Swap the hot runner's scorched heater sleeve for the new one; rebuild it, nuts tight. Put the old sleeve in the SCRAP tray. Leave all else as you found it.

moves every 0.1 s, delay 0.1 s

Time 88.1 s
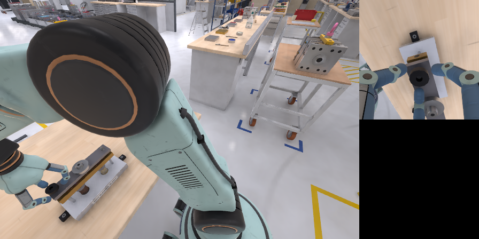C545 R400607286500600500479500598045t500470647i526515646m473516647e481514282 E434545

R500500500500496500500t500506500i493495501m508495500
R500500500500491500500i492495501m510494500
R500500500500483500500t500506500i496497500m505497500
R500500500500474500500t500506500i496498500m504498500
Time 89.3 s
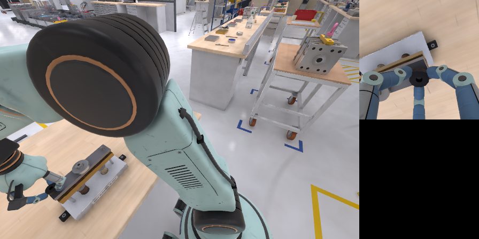C545 R400608286500600499402500478025t500479646i518512646m482510646e481514282 E434545

R501499500501440500500
R501499500500440500500
R500499500500441500500
R500499500500441500500
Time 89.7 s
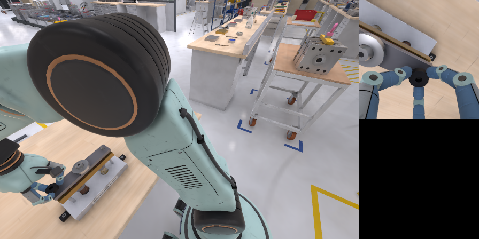C545 R400608286500600499456499410025t500479646i517511646m482510646e481514282 E434545

R500499500501439500500
R500499500500440501500
R500498500500440501500
R500499500500441501500
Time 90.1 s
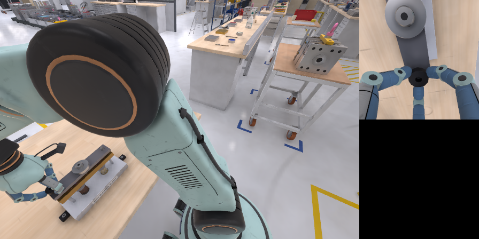C545 R400607286500600500553500415025t500479646i518511646m482510646e481514282 E434545

R500499500500444500500
R500500500501449500500
R500500500501468500500
R500500500500489500500
